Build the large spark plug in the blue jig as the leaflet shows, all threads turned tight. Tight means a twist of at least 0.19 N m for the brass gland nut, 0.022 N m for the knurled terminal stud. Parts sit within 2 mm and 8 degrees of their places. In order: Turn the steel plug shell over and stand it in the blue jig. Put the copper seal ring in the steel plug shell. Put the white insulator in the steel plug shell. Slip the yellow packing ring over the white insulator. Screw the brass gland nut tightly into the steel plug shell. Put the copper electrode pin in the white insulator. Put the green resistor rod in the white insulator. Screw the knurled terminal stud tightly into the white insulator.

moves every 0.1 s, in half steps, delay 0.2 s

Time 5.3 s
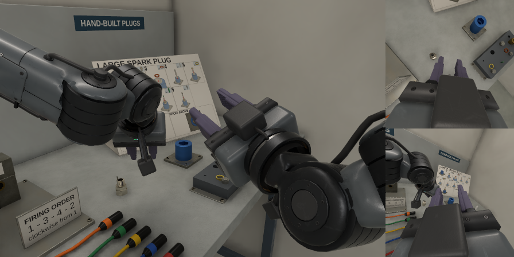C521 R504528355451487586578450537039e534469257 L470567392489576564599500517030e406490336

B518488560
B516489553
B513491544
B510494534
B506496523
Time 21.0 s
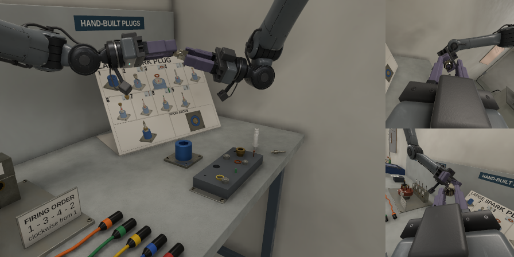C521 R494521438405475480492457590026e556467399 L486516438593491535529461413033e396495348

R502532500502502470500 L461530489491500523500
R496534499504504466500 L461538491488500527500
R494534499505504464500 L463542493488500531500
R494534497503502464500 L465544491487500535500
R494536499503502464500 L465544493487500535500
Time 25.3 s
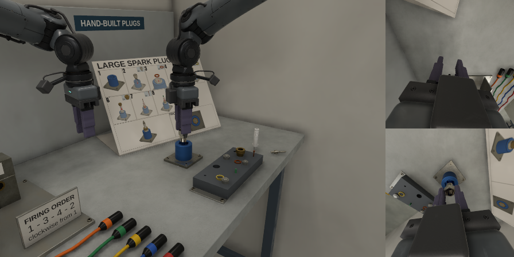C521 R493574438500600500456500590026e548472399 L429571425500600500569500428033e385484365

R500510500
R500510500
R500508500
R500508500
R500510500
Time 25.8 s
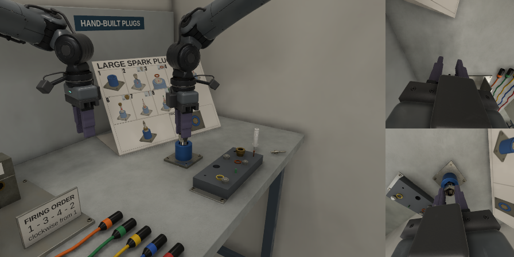C521 R493577438500600500456500590026e546473398 L428571425500600500569500428033e385484365

R500510500
R500510502
R500510502
R500510500
R500510500
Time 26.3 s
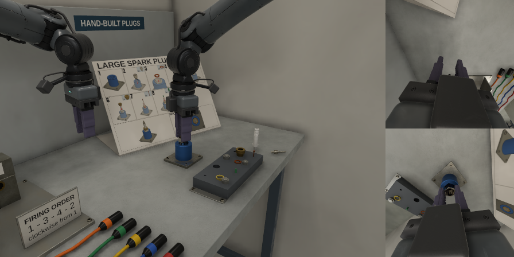C521 R493579438500600500456500590026e545474398 L429571425500600500569500428033e385484365

R500510500
R500508500
R500506500
hold
hold
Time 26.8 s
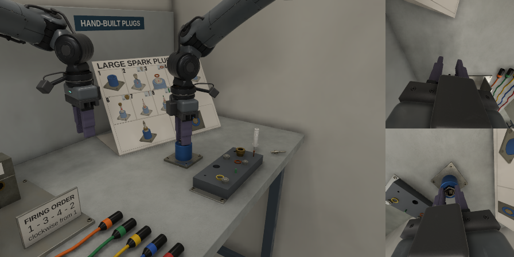C521 R493582438500600500456500590026e544475398 L429571425500600500569500428033e385484365

R500502500500500500513
hold
hold
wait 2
R500500500
hold
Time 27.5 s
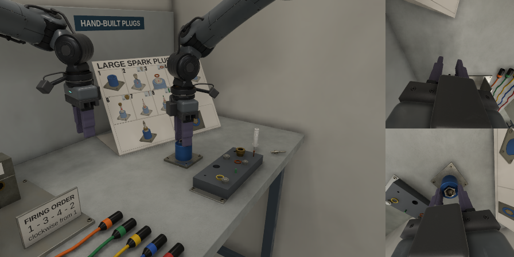C521 R493582438500600500456500590039e544475398 L428571425500600500569500428033e385484365

hold
R500492500
R502484500500502500500
R506478499500506500500
R513476494500510500488
R524480489500516500500
R534486484500522500500
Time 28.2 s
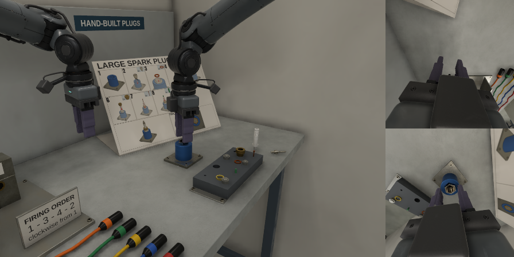C521 R494578437500600500460500591039e547474398 L428571425500600500569500428033e385484365

R543496479500528500500
R549506476500534500500
R551510476498536500500
R551510476500536500500
R551510476500536500500
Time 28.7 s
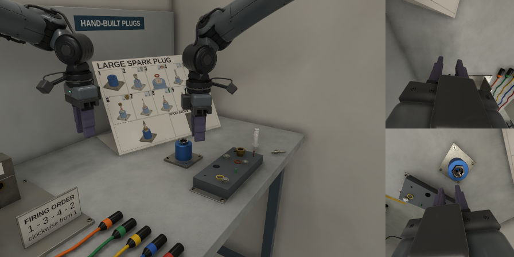C521 R505577432500600500483500599027e556473392 L429571425500600500569500428033e385484365

R552510474500536500500
R551508478500534500500
R551508478500534500500e535488476
R547512478500534500500e531488478
R543516477500530500500
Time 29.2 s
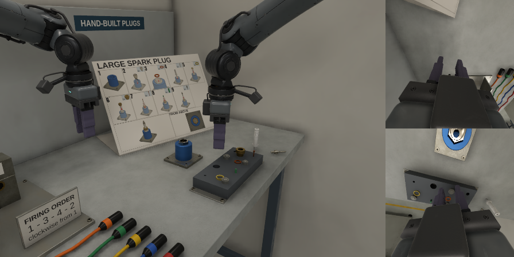C521 R519579426500600500518500598027e567472384 L428571425500600500569500428033e385484365

R534518484500524500500
R526516489500518500500
R515514494500510500500
R506512497
R500508500
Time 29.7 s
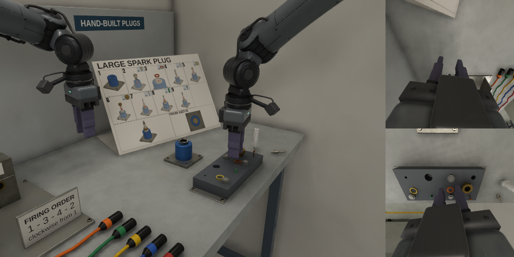C521 R529584421500600500540500592027e573471379 L428571425500600500569500428033e385484365

R500504500500500500500
hold
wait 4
R500502500
R500506500
R500512498
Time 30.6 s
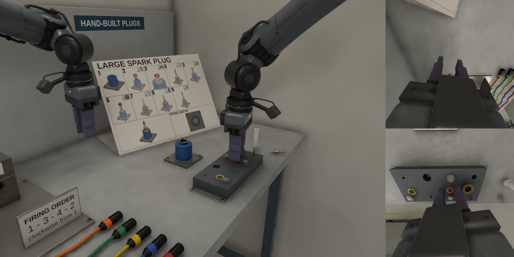C521 R529585421500600500541500591027e573471378 L429571425500600500569500428033e385484365

R500516498
R498512500
R498508500
hold
hold
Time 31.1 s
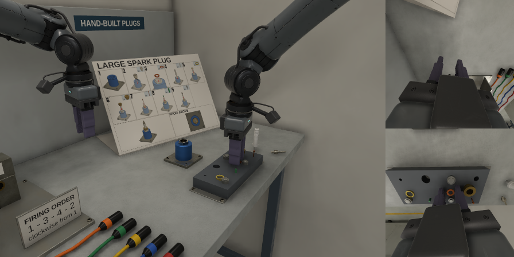C521 R529588421500600500541500591027e571473378 L428571425500600500569500428033e385484365

R502500500500500500488
hold
hold
hold
hold
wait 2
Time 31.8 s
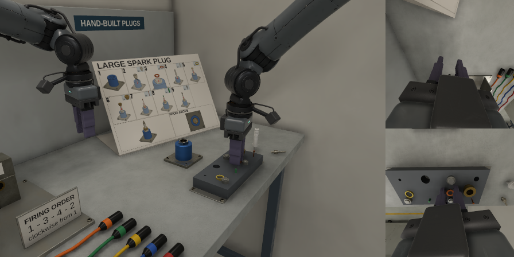C521 R529588421500600500541500591019e571473378 L429571425500600500569500428033e385484365

hold
R500494500
R498484500
R498472502
R496462503
R485458508
R470460514
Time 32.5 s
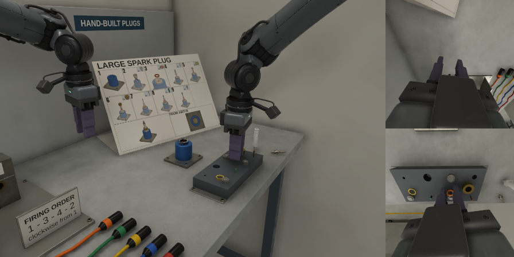C521 R529583421500600500541500591019e573470378 L428571425500600500569500428033e385484365

R447468523
R431480531
R420488538
R414494539
R414498539
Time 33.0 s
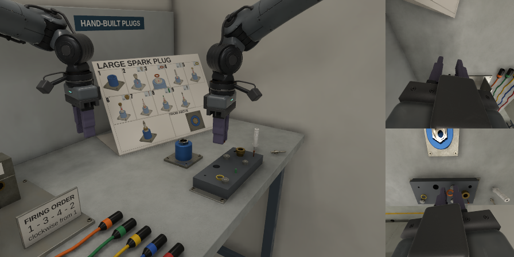C521 R516575427500600500541500591019e569472383 L428571425500600500569500428033e385484365

R419500536
R434502530
R451506524
R472508514
R485506506
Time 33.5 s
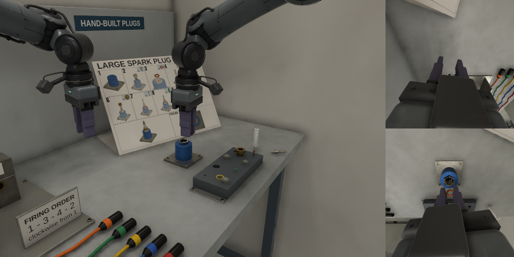C521 R494575437500600500541500591019e547478393 L428571425500600500569500428033e385484365

R496504503
R500502502
hold
hold
hold
hold
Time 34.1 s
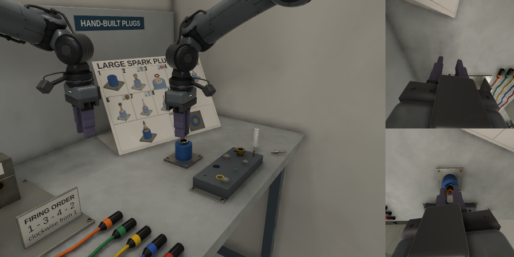C521 R492576438500600500541500591019e545478394 L428571425500600500569500428033e385484365

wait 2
R500502500
R500506500
R500508500
R500508498
R500508500
R498508500
R498508500
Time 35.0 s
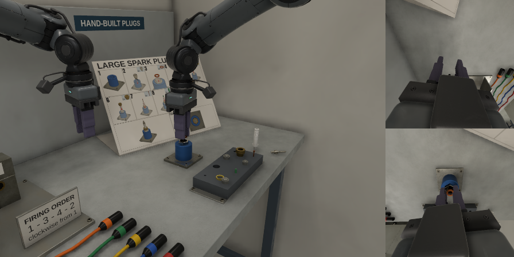C521 R492578438500600500541500591019e544478394 L428571425500600500569500428033e385484365

R500508500
R500506500
R500504500
hold
hold
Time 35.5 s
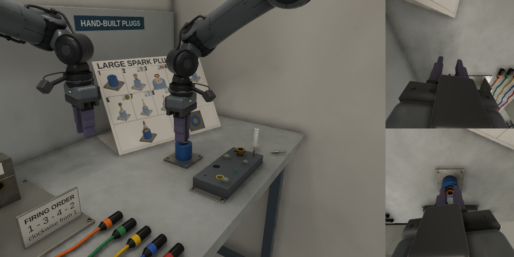C521 R492580438500600500541500591019e543479394 L429571425500600500569500428033e385484365

hold
R500500500500500500513
hold
hold
hold
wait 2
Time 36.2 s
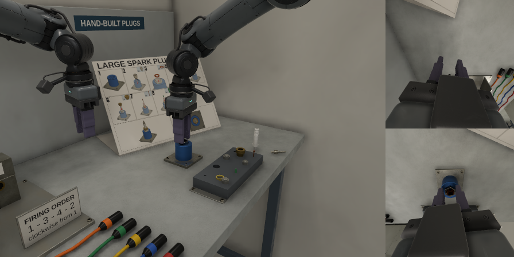C521 R492580438500600500541500591032e543479394 L429571425500600500569500428033e385484365

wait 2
R504494501
R510490503500500500494
R523486507500504500500
R539484511500508500500
R560486518500510500500
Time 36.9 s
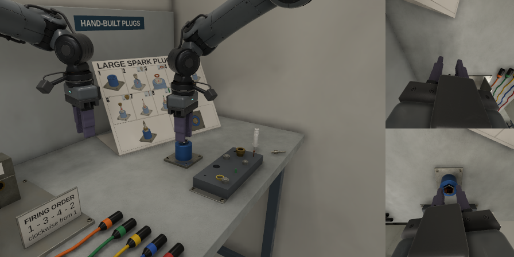C521 R494579439500600500541500591032e544478394 L428571425500600500569500428033e385484365

R576488522500512500500
R586490523500516500500
R587490526500516500500
R589490526500516500500
R591490526500516500500
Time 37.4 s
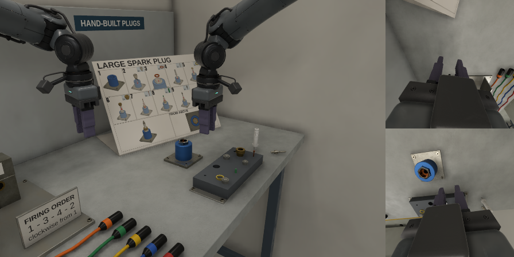C521 R513575444500600500552500585026e554475392 L429571425500600500569500428033e385484365

R591492526500516500500
R587492527500516500500
R581494527500514500500
R574500522500512500500
R558506516500510500500
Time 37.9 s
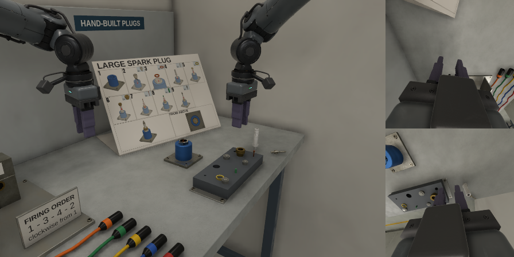C521 R537573451500600500564500577026e563469391 L429571425500600500569500428033e385484365

R541508511500508500500
R521510507
R508510503502502498500
R502508500
R500502500500500500500
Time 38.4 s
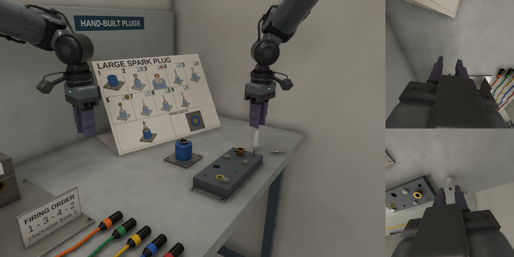C521 R549575455500600500569500572026e564468393 L429571425500600500569500428033e385484365

hold
hold
hold
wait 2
R500504500
R500510500
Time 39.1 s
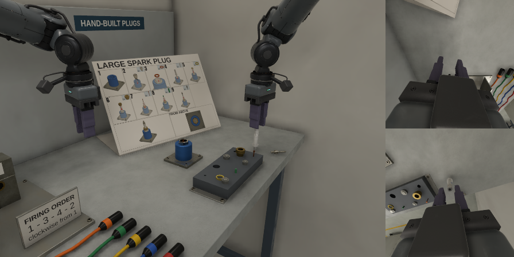C521 R549575455500600500570500572026e563468393 L429571425500600500569500428033e385484365

R500516500
R500518498
R500520498
R500520500
R498516500
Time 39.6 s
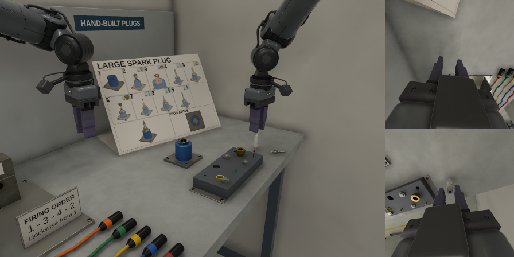C521 R549579455500600500570500572026e561469393 L428571425500600500569500428033e385484365

R500510500
hold
hold
R500500500500500500483
R500500500
hold
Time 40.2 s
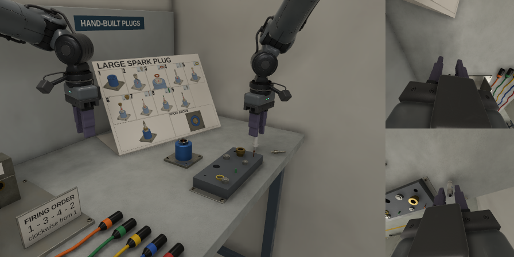C521 R549582455500600500570500572026e559470394 L429571425500600500569500428033e385484365

hold
hold
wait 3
R500494500
R496486499500498500500
R485478494500494500500
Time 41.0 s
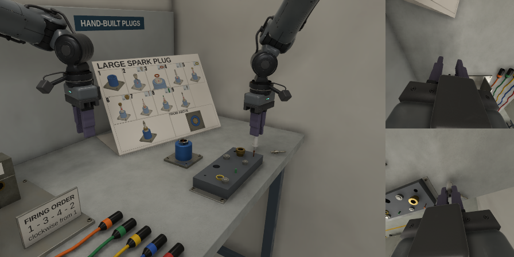C521 R549582455500600500570500572013e559470394 L428571425500600500569500428033e385484365

R471474490500488500500e523488495
R451472486500480500500
R436470482500474500500
R422474476498470500500
R415476475500466500500
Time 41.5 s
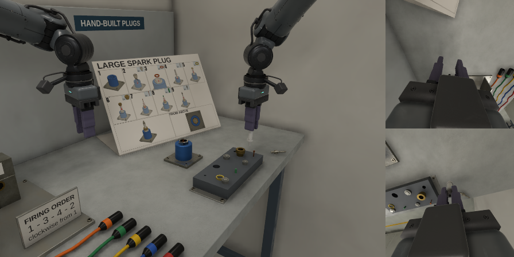C521 R543576453500600501563500578013e563468392 L429571425500600500569500428033e385484365

R411476474500464502500
R413478473498464502500
R413478474500464500500
R413478474500466500500
R415480473500466500500
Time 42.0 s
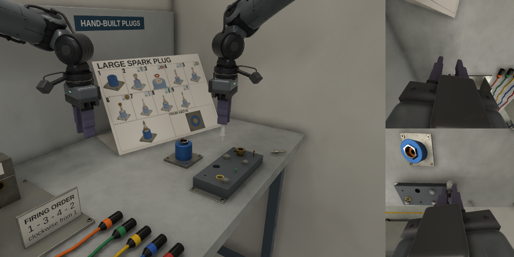C521 R520569446500600500535500594013e562469393 L429571425500600500569500428033e385484365

R420482476500468500500
R434488481500474500500
R449496485500480500500
R469500492500488500500
R485504494498494500500
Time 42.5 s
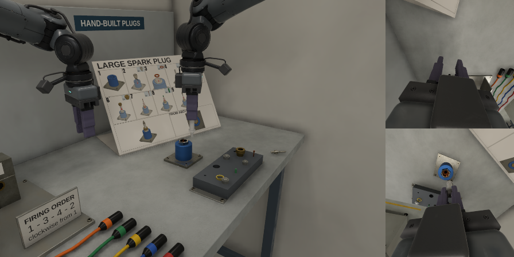C521 R498564439500600500505500600013e553471397 L428571425500600500569500428033e385484365

R496504498
hold
hold
hold
hold
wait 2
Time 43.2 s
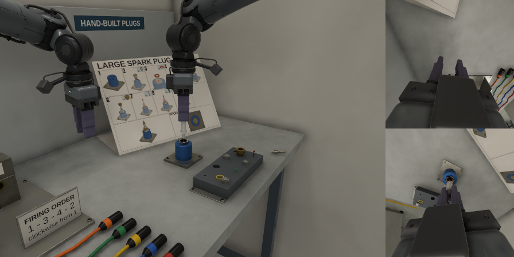C521 R493564438500600500498500600013e550472398 L428571425500600500569500428033e385484365

hold
R500504500
R500506502
R500508500
R500510500
R500512500
R500510500
R500510500
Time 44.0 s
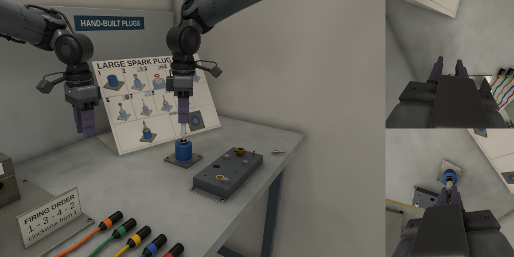C521 R493566438500600500498500600013e550473397 L429571425500600500569500428033e385484365

R500510500
R500510500
R500510500
R500510500
R500510502
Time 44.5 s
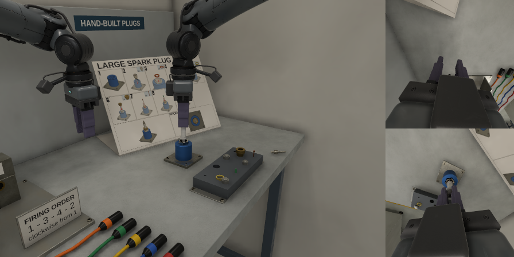C521 R493569438500600500498500600013e549474397 L428571425500600500569500428033e385484365

R500510500
R500510500
R500510500
R500510500
R500510500
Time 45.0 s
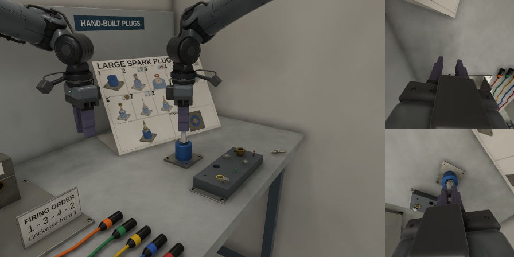C521 R493572438500600499498501600013e548474397 L429571425500600500569500428033e385484365

R500510500
R500508500
hold
hold
R500502500500500500513
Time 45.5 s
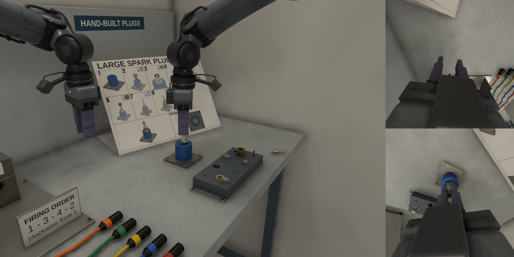C521 R493575438500600500498500600013e547475396 L428571425500600500569500428033e385484365

hold
hold
hold
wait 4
R500492500
R502484500
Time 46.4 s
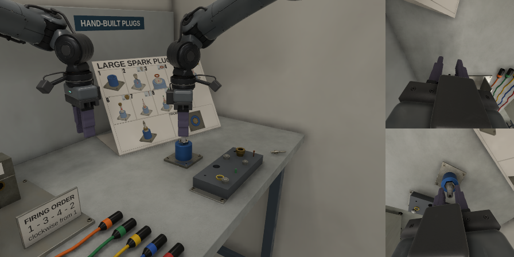C521 R493575438500600500498500600026e547475396 L428571425500600500569500428033e385484365

R502474500
R503468494500504500505
R508470485500510500500
R516480474500516500500
R523496461500522500500
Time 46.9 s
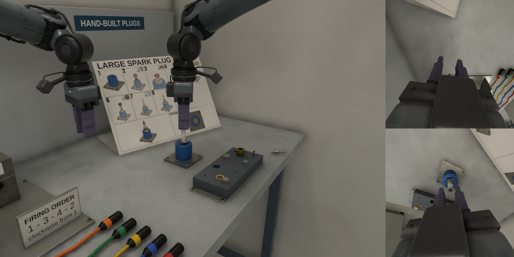C521 R494568436500600500502500600026e551474396 L428571425500600500569500428033e385484365

R528510453500528500500
R531520446500532500500
R534524444500534500500
R536526442500536500500
R534526442500536500500
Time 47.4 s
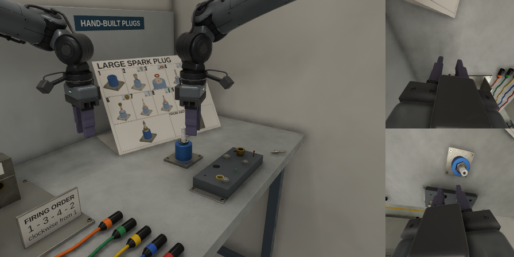C521 R501570425500600500526500597031e559475389 L428571425500600500569500428033e385484365

R534524442500534500500
R534526442500534502500
R533528446500532502500
R529528451500530500500e526494469
R521526462500524500500
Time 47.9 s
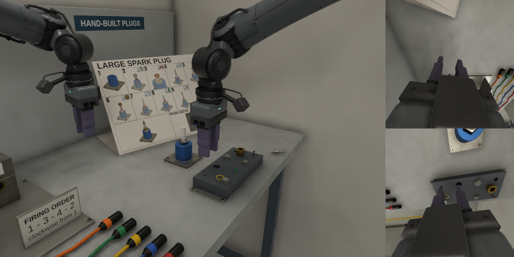C521 R510577409500600500556500583031e569476376 L429571425500600500569500428033e385484365

R516524472500516500500
R510520483500510500500
R505516493
hold
hold
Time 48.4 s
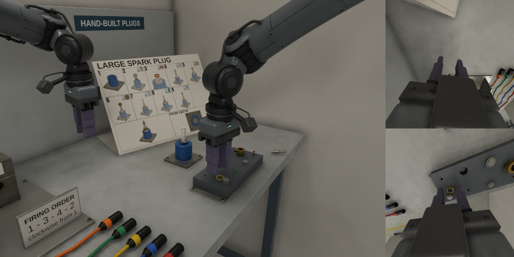C521 R515584401500600500570500572031e574475370 L429571425500600500569500428033e385484365

hold
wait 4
R500504500
R498508502
R498512500
R500516500
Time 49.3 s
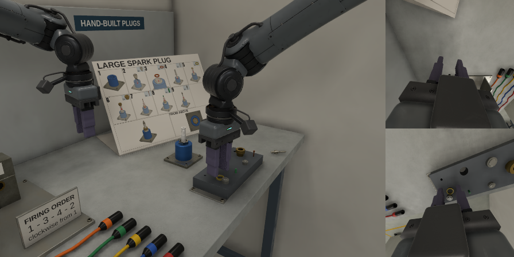C521 R515585401500600500570500572031e573476369 L429571425500600500569500428033e385484365

R500514500
R500508500
R500504500
hold
hold
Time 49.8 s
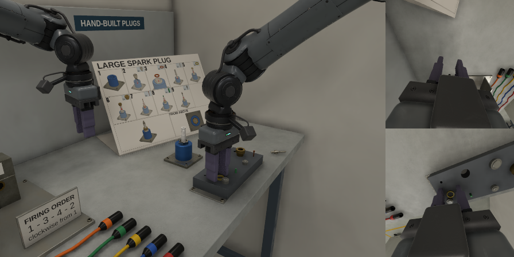C521 R515588401500600500570500572031e572477369 L428571425500600500569500428033e385484365

R500500500500500500484
hold
hold
hold
hold
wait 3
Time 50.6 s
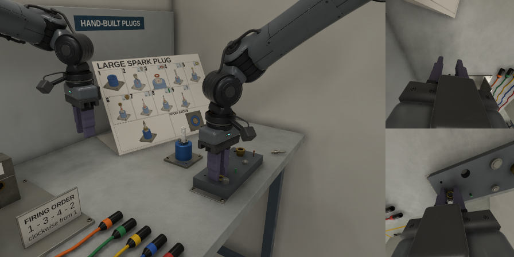C521 R515588401500600500570500572019e572477369 L428571425500600500569500428033e385484365

R498492502
R498484504
R492474515500494500500
R484466528500488500500
R472458547500482500500
R462454560498478500500
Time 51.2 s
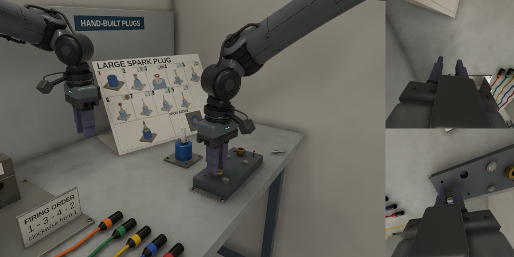C521 R514584403500600500567500574019e572476370 L429571425500600500569500428033e385484365

R454452571498472500500
R450452576500470500500
R449452578500468500500
R449454578500468500500
R454464571500472500500
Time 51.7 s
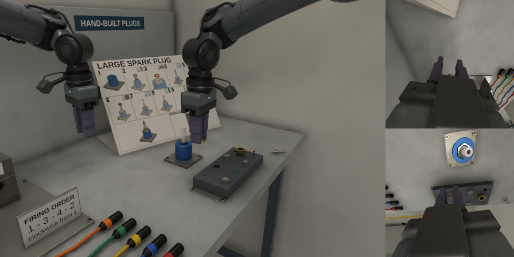C521 R502571421499600500547500588019e564476382 L429571425500600500569500428033e385484365

R462476560500476500500
R472492543500482498500
R482504530500488500500
R490512515500494500500
R497514506
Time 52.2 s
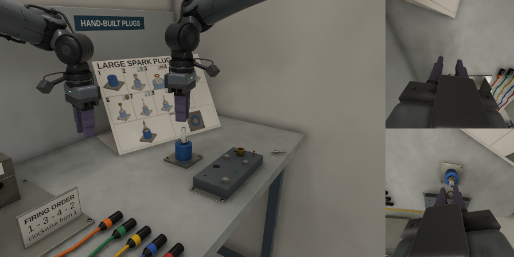C521 R492564437500600499526501597019e550474395 L429571425500600500569500428033e385484365

R498510500
hold
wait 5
R502502500
R502504498
R502506498
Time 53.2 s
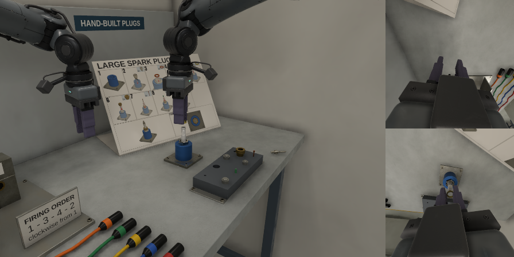C521 R491567439500600499524501597019e547475396 L429571425500600500569500428033e385484365

R500508500502498500500
R500508500
R500510498
R500510500
R500510500
